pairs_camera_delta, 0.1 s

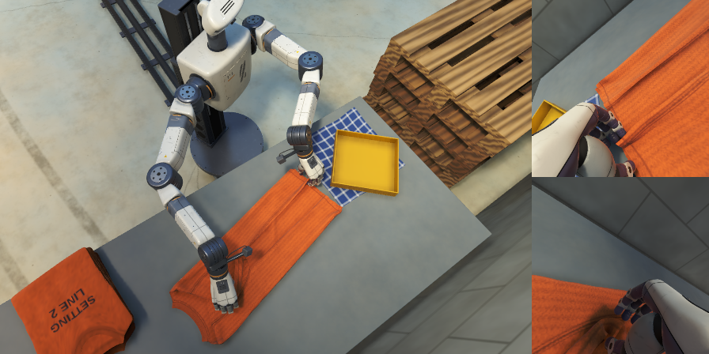R -115 405 1093, 1 49 87, 26 84 -48, 33, tips 15 23 124, 21 71 126, 4 70 125, -13 70 121, -28 72 109. L 158 3 1283, -9 33 94, -67 -72 19, 33, tips 15 -23 124, 21 -71 125, 4 -70 125, -12 -68 122, -28 -72 110. Base. Camera 2006, 2 -40 -91

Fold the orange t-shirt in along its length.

R: position x=+0 y=+0 z=+0 rotation rx=+0.1 ry=+0.0 rz=+0.0 grip=-1 thumb thumb_x=+0 thumb_y=-1 thumb_z=+0 index index_x=+0 index_y=-1 index_z=-1 middle middle_x=+0 middle_y=+1 middle_z=+0 ring ring_x=+0 ring_y=+1 ring_z=+1 little little_x=+0 little_y=+1 little_z=+0 | L: position x=+0 y=+0 z=+0 rotation rx=+0.0 ry=-0.1 rz=+0.1 grip=-1 thumb thumb_x=+0 thumb_y=-1 thumb_z=+0 index index_x=+0 index_y=+0 index_z=+0 middle middle_x=+0 middle_y=+0 middle_z=+0 ring ring_x=+0 ring_y=-3 ring_z=+0 little little_x=+0 little_y=-1 little_z=+0 | base forward=+0 left=+0 turn_left=+0.0
